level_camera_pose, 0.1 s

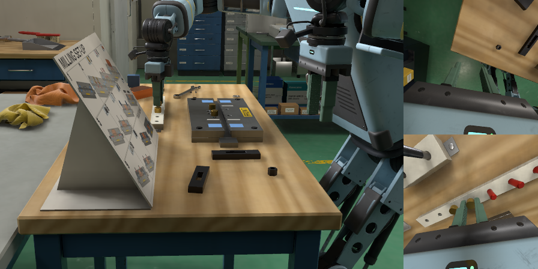R -126 333 1409, 0 100 0, 19 0 98, 18. L 217 212 838, 0 100 0, -21 0 98, 44. Base. Camera 375, 1 30 95, 100 -2 0
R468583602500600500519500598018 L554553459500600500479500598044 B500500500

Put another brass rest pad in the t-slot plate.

R469579602500600500519500598000
